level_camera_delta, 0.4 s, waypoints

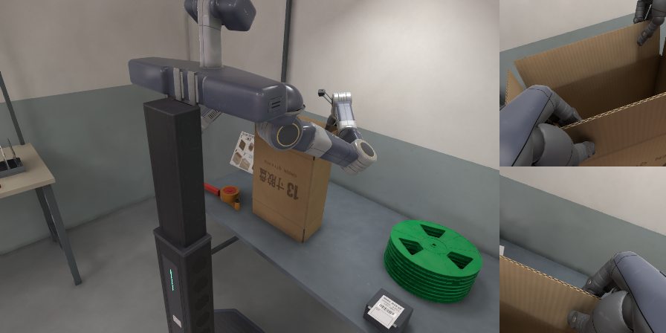R 366 501 1315, -30 91 29, 70 0 72, 0, tips 17 33 124, 21 48 125, 6 46 126, -12 47 122, -28 49 109. L 94 503 1315, 35 90 -25, -69 7 -72, 0, tips 14 -38 124, 20 -52 126, 4 -53 125, -13 -53 122, -27 -54 109. Base. Camera 996, 1 46 89, 100 -2 0

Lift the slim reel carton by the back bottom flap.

R504502497499499500515t499491500i501513500m501513500r500515501l500513500 L496502503501499500515t501509500i499488500m500491500r500491500l500492500 B500500500
